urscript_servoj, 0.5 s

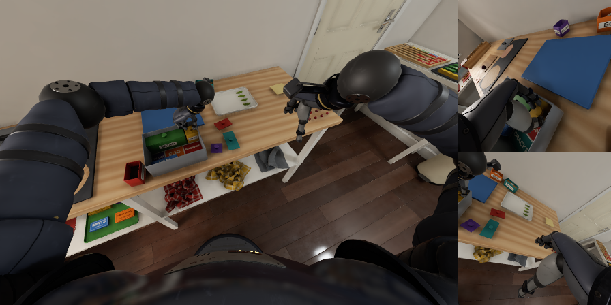R joints 76 60 -57 135 64 -97 67, 446 -210 249, 0 0 -100, 100 0 0, 96, tips 15 -12 123, 21 106 124, 4 106 125, -13 107 122, -28 104 102. L joints 91 16 -110 75 70 -97 139, 614 155 81, 5 -2 -100, -21 -98 1, 21, tips 14 -22 125, 24 -58 126, 6 -58 125, -10 -43 56, -22 -41 51. Torso joints 712. Base. Camera 123 -3 572, 57 -3 -82, -5 -100 0
servoj([1.3207, 1.0419, -0.9944, 2.3630, 1.1156, -1.6949, 1.1650]) # right
rq_move(0) # right
set_thumb([0.015, -0.012, 0.123]) # right
set_index([0.021, 0.106, 0.124]) # right
set_middle([0.004, 0.106, 0.125]) # right
set_ring([-0.013, 0.107, 0.122]) # right
set_little([-0.028, 0.104, 0.102]) # right
servoj([1.5892, 0.2787, -1.9115, 1.3031, 1.2154, -1.6974, 2.4310]) # left
rq_move(199) # left
set_thumb([0.014, -0.022, 0.125]) # left
set_index([0.024, -0.058, 0.126]) # left
set_middle([0.006, -0.058, 0.125]) # left
set_ring([-0.010, -0.043, 0.056]) # left
set_little([-0.022, -0.041, 0.051]) # left
set_torso([0.712])
set_base([0.000, 0.000, 0.0000])

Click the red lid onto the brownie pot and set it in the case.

servoj([1.6230, 0.2895, -1.8871, 1.3206, 1.2311, -1.7335, 2.4142]) # left
rq_move(184) # left
set_thumb([0.015, -0.026, 0.124]) # left
set_index([0.023, -0.068, 0.125]) # left
set_middle([0.006, -0.068, 0.125]) # left
set_ring([-0.010, -0.041, 0.065]) # left
set_little([-0.021, -0.039, 0.059]) # left
set_base([0.000, 0.000, -0.0001])
